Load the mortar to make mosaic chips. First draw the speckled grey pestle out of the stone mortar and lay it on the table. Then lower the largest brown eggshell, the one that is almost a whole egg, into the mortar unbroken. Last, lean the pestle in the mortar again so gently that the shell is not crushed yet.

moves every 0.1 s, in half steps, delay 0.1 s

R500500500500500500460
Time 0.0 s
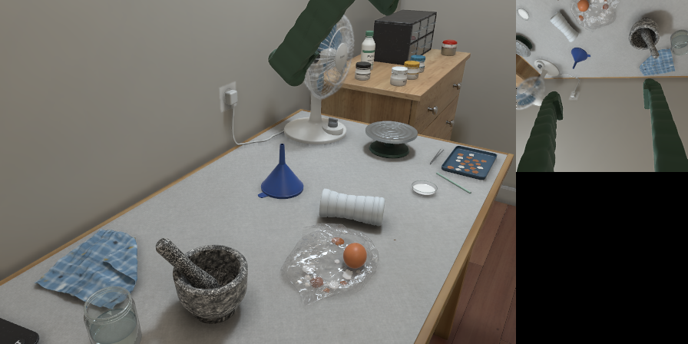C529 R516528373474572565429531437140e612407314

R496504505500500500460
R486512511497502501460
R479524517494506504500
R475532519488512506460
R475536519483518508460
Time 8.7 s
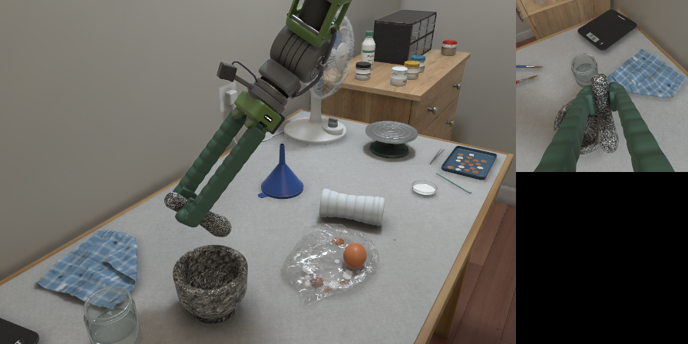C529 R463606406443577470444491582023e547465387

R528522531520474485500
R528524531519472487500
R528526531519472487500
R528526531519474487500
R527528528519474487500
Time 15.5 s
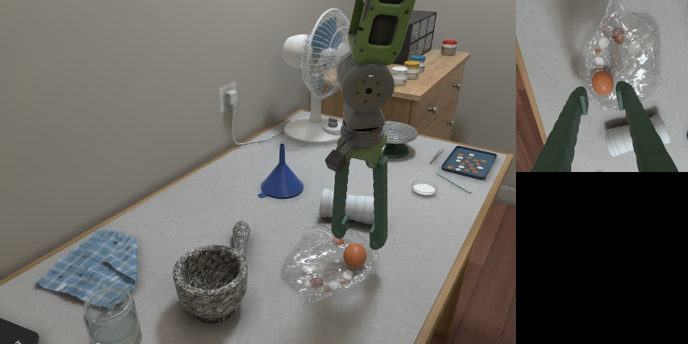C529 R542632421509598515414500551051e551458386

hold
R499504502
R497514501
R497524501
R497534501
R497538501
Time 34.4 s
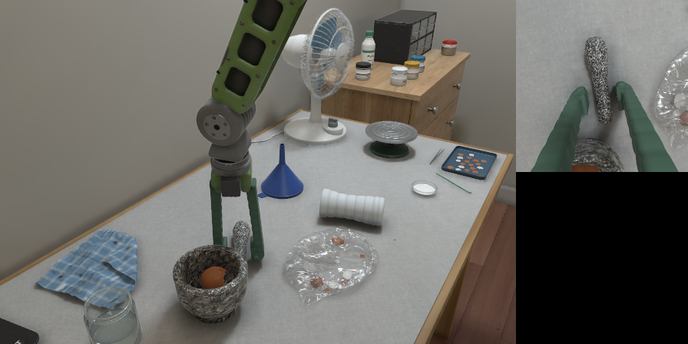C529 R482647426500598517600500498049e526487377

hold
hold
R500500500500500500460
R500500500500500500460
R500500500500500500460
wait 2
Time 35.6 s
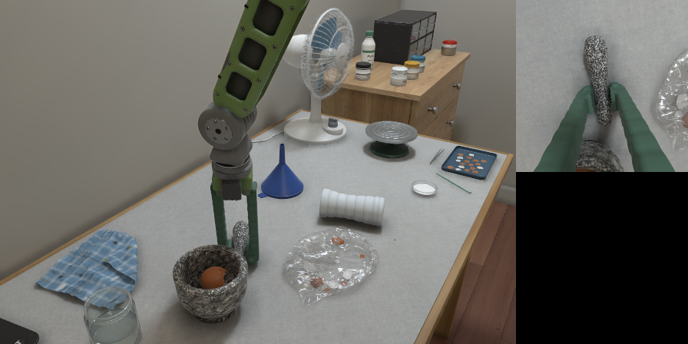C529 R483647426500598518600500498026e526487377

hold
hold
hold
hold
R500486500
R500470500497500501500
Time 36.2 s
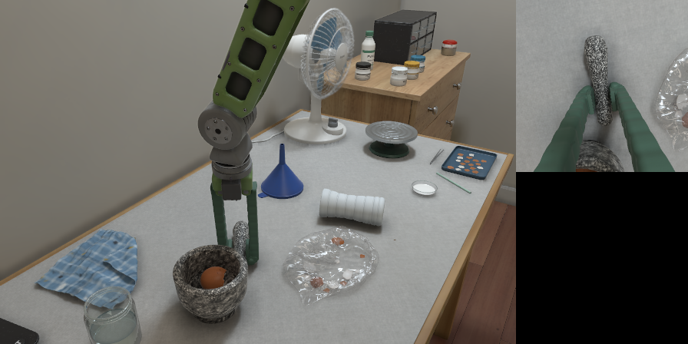C529 R483647426500598517600500499025e526486377

R498450499492502503500
R499436497487504505500
R501438494478508509500
R501442489472512513500
R499446488468512516500
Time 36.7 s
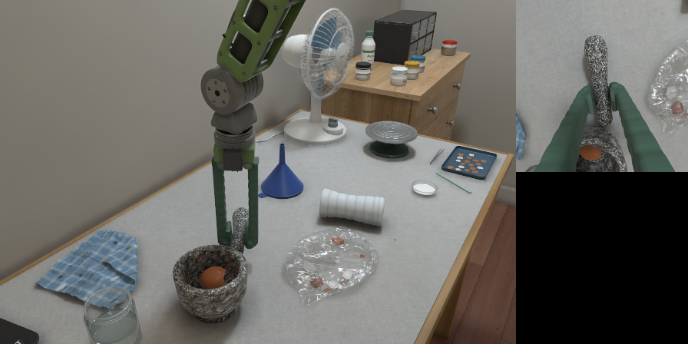C529 R483632424494600502599506492025e534476381

R498446486468512516500
R499446484468512516500
R498448481466512515500
R497450479466512515500
R497450474468512516500
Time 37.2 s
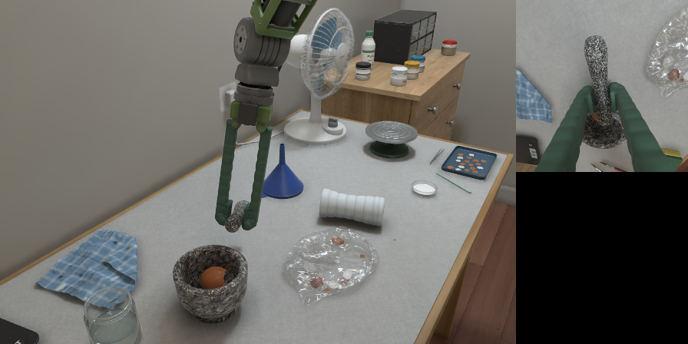C529 R482620420480595476597515479025e544473389

R497452470468512516500
R497454468467512513500
R495458464466512515500
R494460462468512516500
R494462457468512516500
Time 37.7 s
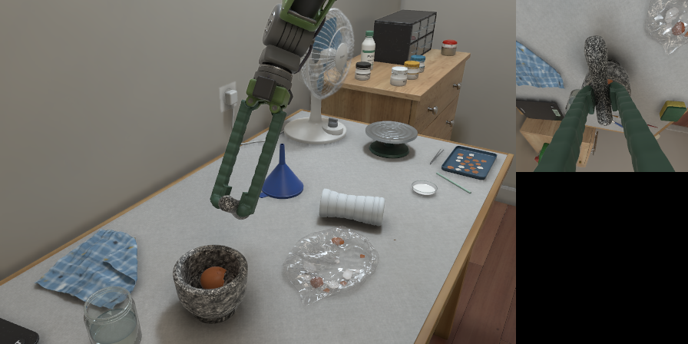C529 R480606410461578451590520461025e551473395

R492466456466512515500
R490470455466510515500
R488474455467510513500
R487478452467512513500
R484482450466512515500
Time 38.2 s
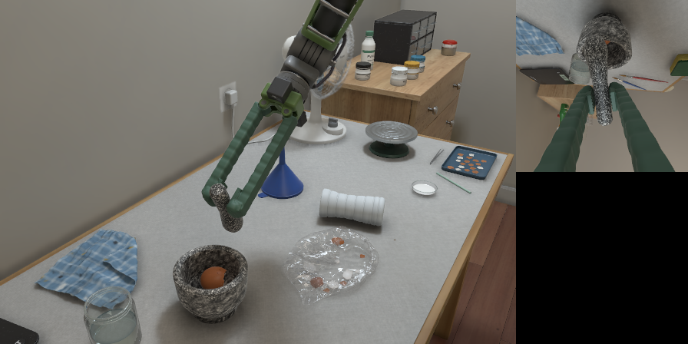C529 R477599397446553435582518446025e554480399

R482486454468512516500
R479494455471510515500
R480504458475510510500
R481514465481508508500
R487520476487504505500
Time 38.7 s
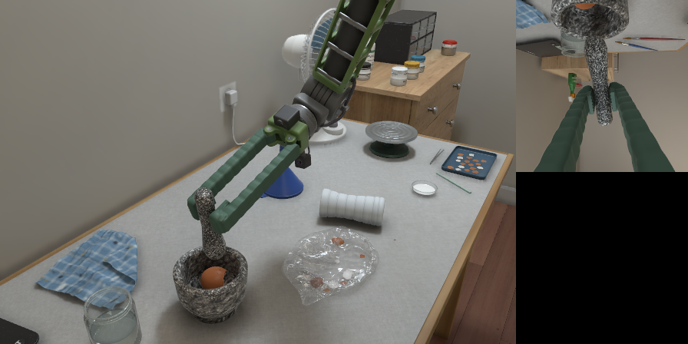C529 R472598386434528430574512434025e552492402

R494522488494502504500
R497514496
hold
R500498500501500498500
hold
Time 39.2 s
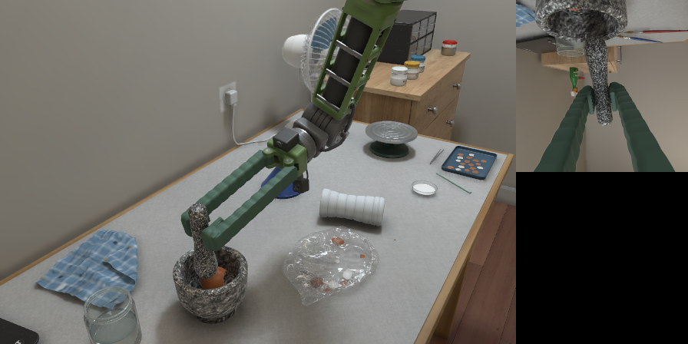C529 R471601384433526430574511433025e551496402

R502502501
R500512500
R500524500
R498534499501500498500
R497538501
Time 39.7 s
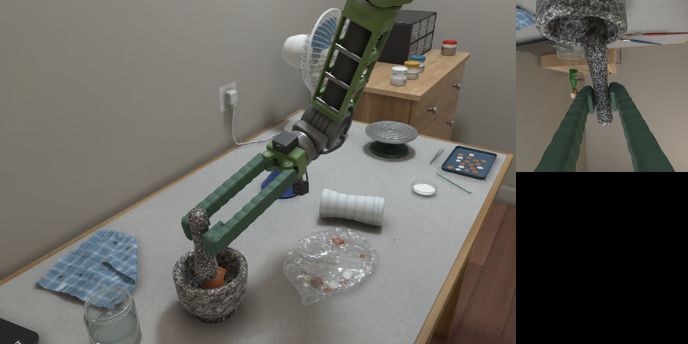C529 R471605384433526430574511433025e551500402

R498538499503500499500
R498532499504500500500
R499526497505502498500
R500520496505500498500
R500516496507500499500
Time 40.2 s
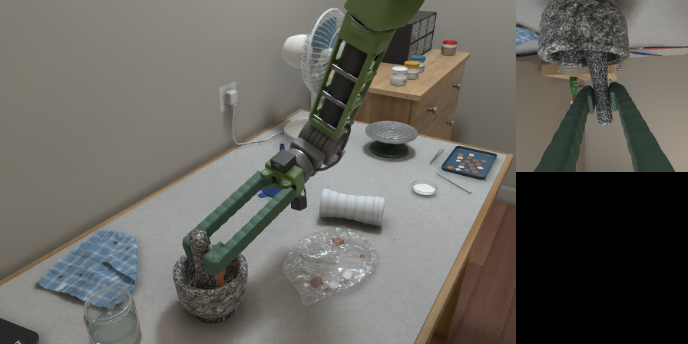C529 R470615384434529431574512434025e550506402

R499514497507500499500
R500512496507500499500
R501510498507500499500
R501506498507500499500
R501504498507500499500
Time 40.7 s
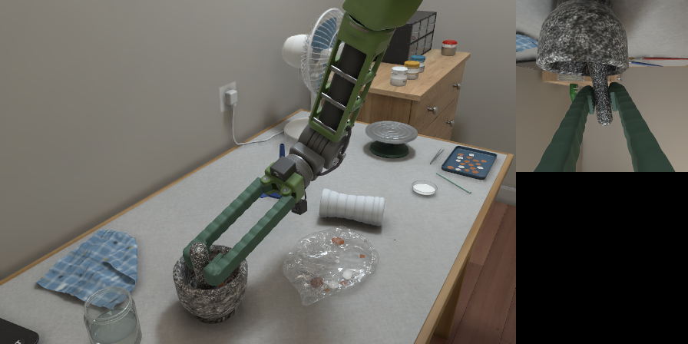C529 R470618383434534433574516435025e549504401

R499502497
hold
hold
hold
R500500500
R500502500503500499500
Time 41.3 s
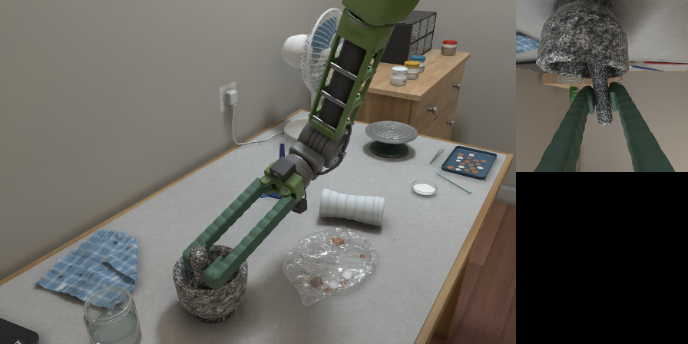C529 R470619382434536434574517435025e548503401

R500502500504500500500
R500502500
hold
hold
hold
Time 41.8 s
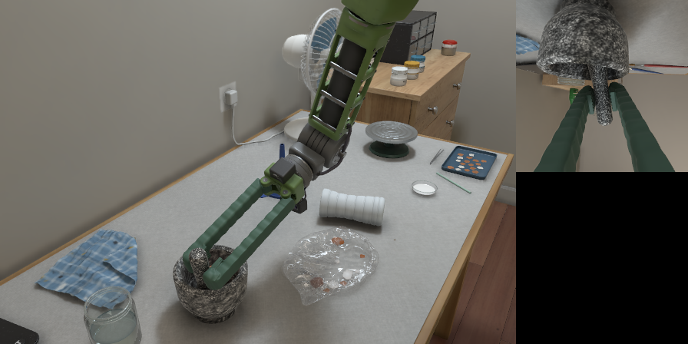C529 R470620383434537435574518435025e548503401

hold
R502500501
hold
R500500500
hold
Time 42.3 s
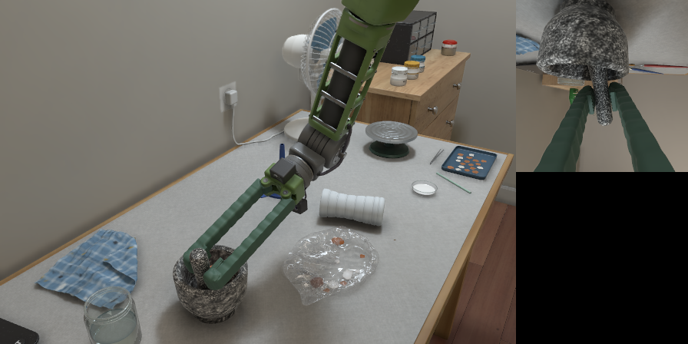C529 R470620383434537435574518435025e548503401

hold
hold
R500500500501500498510
R500500500501500498506
hold
hold
